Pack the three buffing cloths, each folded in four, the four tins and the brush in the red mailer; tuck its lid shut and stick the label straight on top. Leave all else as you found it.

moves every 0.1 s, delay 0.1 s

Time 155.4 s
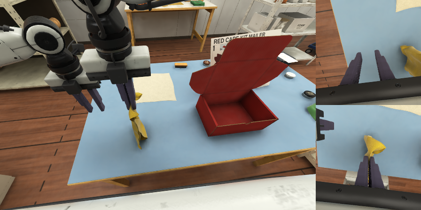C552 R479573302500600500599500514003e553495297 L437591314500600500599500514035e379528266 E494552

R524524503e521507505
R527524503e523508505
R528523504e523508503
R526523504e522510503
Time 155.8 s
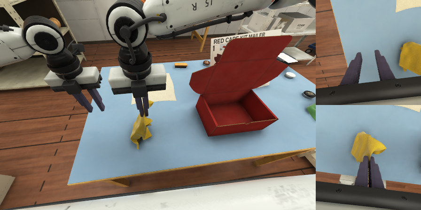C552 R489584303500600500599500514003e563498299 L437591314500600500599500514035e379528266 E494552

R524524503e519509502
R523524503
R523523503
R523523503
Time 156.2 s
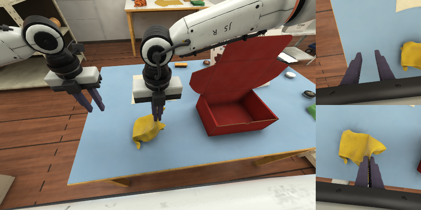C552 R500594305500600500599500514003e572502299 L437591314500600500599500514035e379528266 E494552

R524523503
R525523504
R526523504
R529524504e521509497
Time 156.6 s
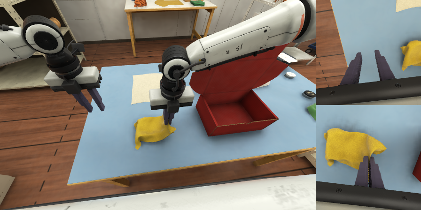C552 R511605306500600500599500514003e580507299 L437591314500600500599500514035e379528266 E494552

R530525504e522509496
R526521503e519509496
R519515503
R510507501
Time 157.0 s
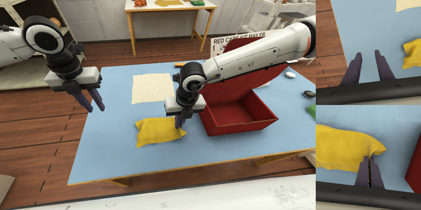C552 R522614308500600500599500514003e588511298 L437591314500600500599500514035e379528266 E494552

hold
hold
hold
R498494500
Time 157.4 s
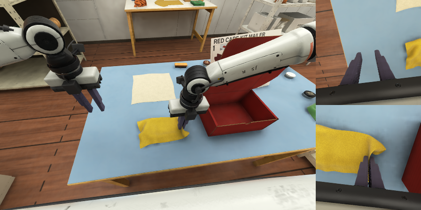C552 R524616308500600500599500514003e589512298 L437591314500600500599500514035e379528266 E494552

R494486500
R490477499
R487470498
R484466497
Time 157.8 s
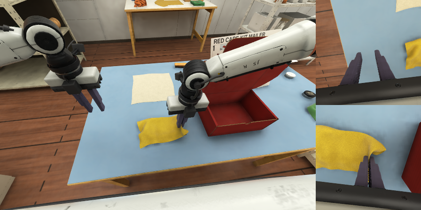C552 R521608308500600500599500514003e587507297 L437591314500600500599500514035e379528266 E494552

R483466498e489482497
R483468498e489483497
R483471498e489486498
R483474498e488488499
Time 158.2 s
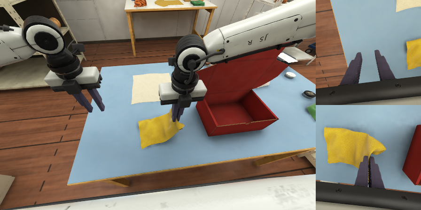C552 R513593307500600500599500514003e583500296 L437591314500600500599500514035e379528266 E494552

R483475498e487488499
R482476498e486488498
R481476497
R480476497
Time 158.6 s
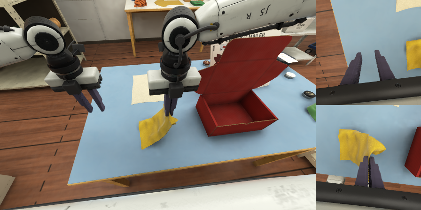C552 R506583306500600500599500514003e576495295 L437591314500600500599500514035e379528266 E494552

R479476498
R479477497
R479478497
R478477497
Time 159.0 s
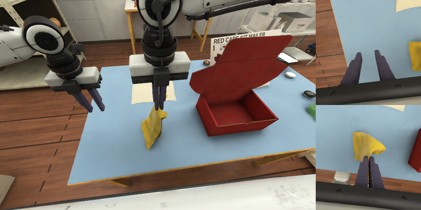C552 R496572304500600500599500514003e569491294 L437591314500600500599500514035e379528266 E494552

R475476497
R472475497e474489495
R471474496e473489493
R472475496e474491493
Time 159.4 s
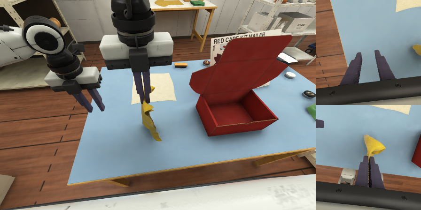C552 R485561303500600500599500514003e558487292 L437591314500600500599500514035e379528266 E494552

R474479496
R480484498
R487490498
R494495499
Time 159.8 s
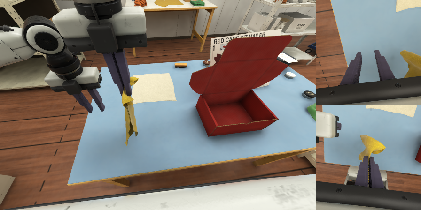C552 R475553301500600500599500514003e549485290 L437591314500600500599500514035e379528266 E494552

hold
hold
hold
hold
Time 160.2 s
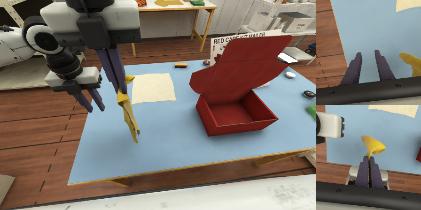C552 R474552301500600500599500514003e549485290 L437591314500600500599500514035e379528266 E494552

hold
hold
hold
hold
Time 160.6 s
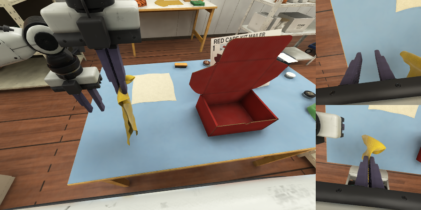C552 R474552301500600500599500514003e549485290 L437591314500600500599500514035e379528266 E494552

hold
hold
hold
hold
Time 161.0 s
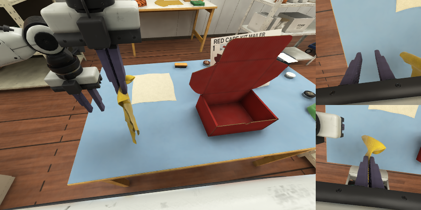C552 R474552301500600500599500514003e549485290 L437591314500600500599500514035e379528266 E494552

hold
hold
hold
hold
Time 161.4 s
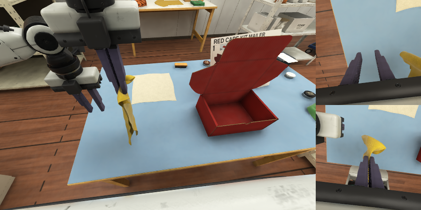C552 R474552301500600500599500514003e549485290 L437591314500600500599500514035e379528266 E494552

hold
hold
hold
hold
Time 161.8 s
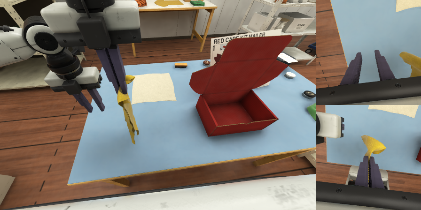C552 R474552301500600500599500514003e549485290 L437591314500600500599500514035e379528266 E494552

hold
hold
hold
hold
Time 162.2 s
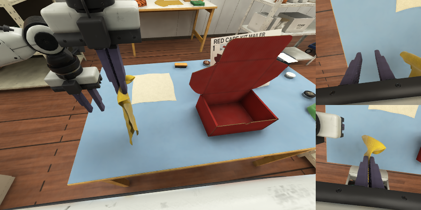C552 R474552301500600500599500514003e549485290 L437591314500600500599500514035e379528266 E494552

hold
hold
hold
hold
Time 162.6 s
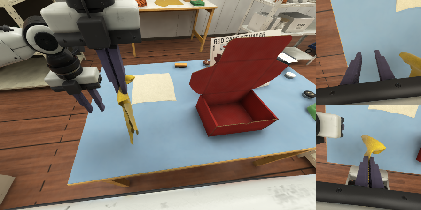C552 R474552301500600500599500514003e549485290 L437591314500600500599500514035e379528266 E494552

hold
hold
hold
hold
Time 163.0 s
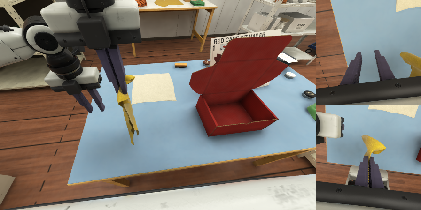C552 R474552301500600500599500514003e549485290 L437591314500600500599500514035e379528266 E494552

hold
R492500499 L494500499
R483500498 L487500498
R475501497 L480500497
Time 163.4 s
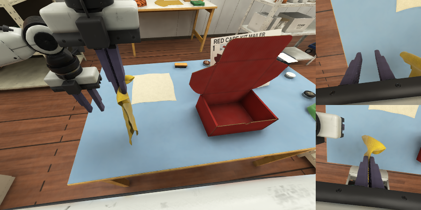C552 R472552301500600500599500514003e545486290 L435591314500600500599500514035e378528264 E494552

R472501496 L478500497
R477501497 L481500498
R487503499 L486500498
R500509500 L491500499
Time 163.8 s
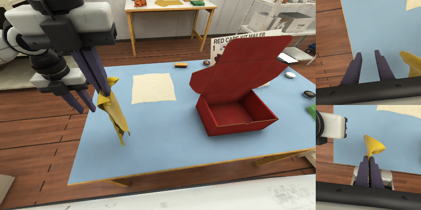C552 R462553299501600500599499514003e536488288 L427591313500600500599500514035e374529259 E494552

R510515501e511500504 L496500500
R516518502e517500506 L498500500
R519518503e519502507
R520515503
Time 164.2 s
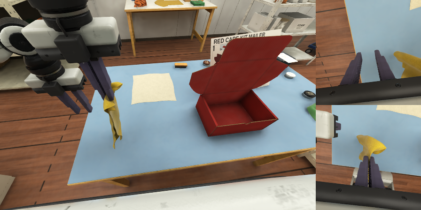C552 R466559300500600500599500514003e542488291 L425591312500600500599500514035e373529258 E494552

R520510503
R520508503 L502500499
R521507503 L504501498
R522507503 L504502498
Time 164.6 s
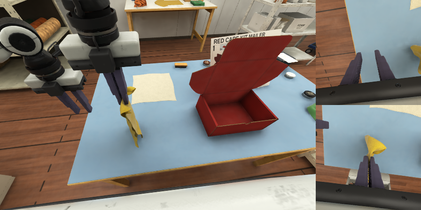C552 R475564301500600500599500514003e551489293 L426591312500600500599500514035e373529258 E494552

R522507503 L504502499
R521508502 L505501499
R521510502e518500500 L506501498
R521511503 L507501498
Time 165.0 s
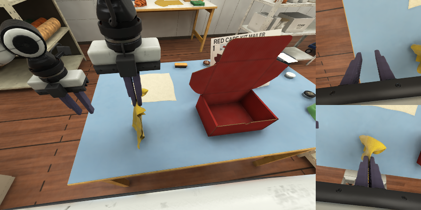C552 R485567303500600500599500514003e560490294 L428592311500600500599500514035e374529259 E494552

R520510503 L509502498
R519511503 L510502498
R519512502 L510502497
R519513502 L511502497
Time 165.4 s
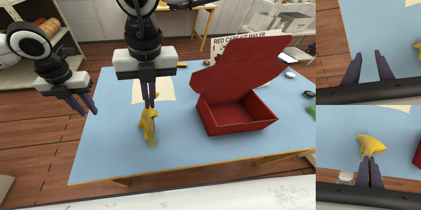C552 R493572304500600500599500514003e568491294 L432592310500600500599500514035e375530261 E494552

R519513502 L512502497e504496505
R518513503e515504500 L512502496
R517514503e514503500 L511502496
R516514502e513504500 L512503496
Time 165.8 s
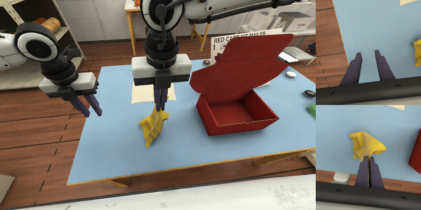C552 R501578305500600500599500514003e575494294 L437593309500600500599500514035e377528264 E494552

R516516502e513507500 L512504496
R517515503e513507500 L512502496
R516516502e513507500 L512503496
R515517502e512507500 L513504496
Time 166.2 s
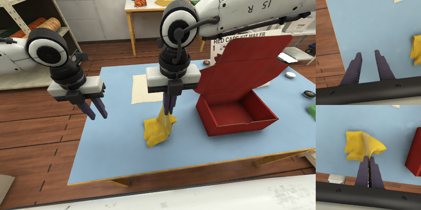C552 R509585306500600500599500514003e581497295 L442594307500600500599500514035e379528267 E494552

R515517502 L513504496
R515517502 L513504495
R514517502 L513504495
R514518501 L513504495
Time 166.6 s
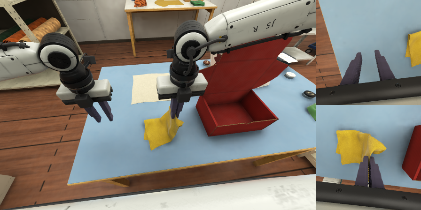C552 R515593307500600500599500514003e586501295 L448596305500600500599500514035e382529270 E494552

R514520502 L513505495
R514522502 L514505495
R514524502 L515506494
R514525502e507510501 L515506494
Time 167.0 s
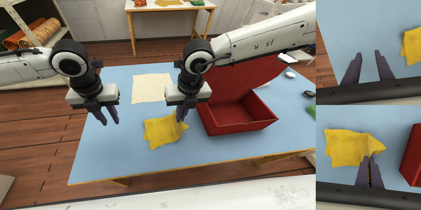C552 R521602308500600500599500514003e590506295 L454598303500600500599500514035e386530273 E494552

R514525502e506509501 L515506494
R512522502 L513506495
R510520501 L512506495
R508515501 L509504497
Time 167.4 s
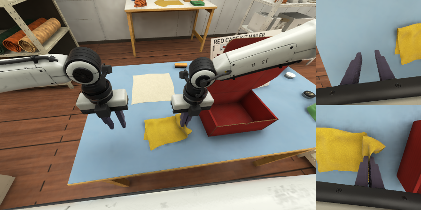C552 R527613309500600500599500514003e592511296 L460601300500600500599500514035e389531277 E494552

R505509501 L506502498
R503504501
R501501500
hold
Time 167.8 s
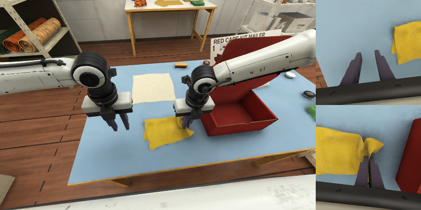C552 R529616309500600500599500514003e593512296 L462602300500600500599500514035e391532277 E494552

hold
R500500500 L504501501
R501500501 L508503502500500500495
R503501501 L514505503
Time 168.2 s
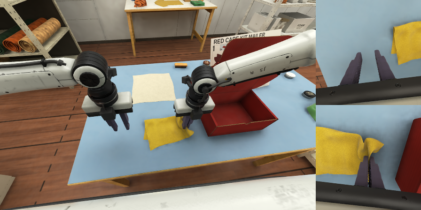C552 R529616309500600500599500514003e593512296 L463603300500600500599500514035e392532279 E494552

R505501501 L519507504500500500492
R506501501 L524509505
R506501501e508505497 L527510506500500500497
R505501501 L528510507
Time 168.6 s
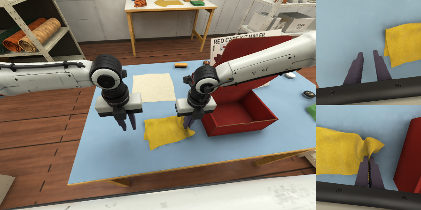C552 R531616309500600500599500514003e596513295 L472606302500600500599501514024e401535285 E494552

R505501501 L528510507
R505501502 L526509506
R504501502 L525509505501500499497
R503501502 L524509506
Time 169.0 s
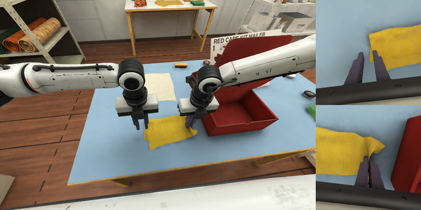C552 R533617310500600500599500514003e598514294 L484610305499600500599501514021e412537289 E494552

R502501502 L523509506
R502500501 L516509504
R501500500 L507509502
R500500500 L502509502
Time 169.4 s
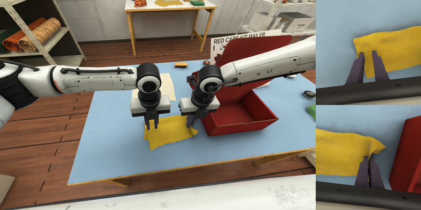C552 R534617311500600500599500514003e598514293 L492614307500600500599500514021e419540291 E494552

L501509501
L501508500
L500506500
L500503501
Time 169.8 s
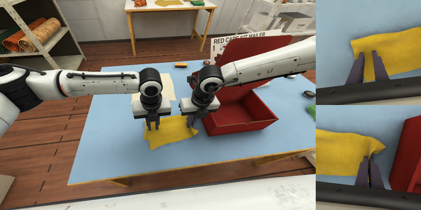C552 R534617311500600500599500514003e598514293 L493618307500600500599500514021e420542291 E494552

L500501503
L500500505
L499500507
L499500508
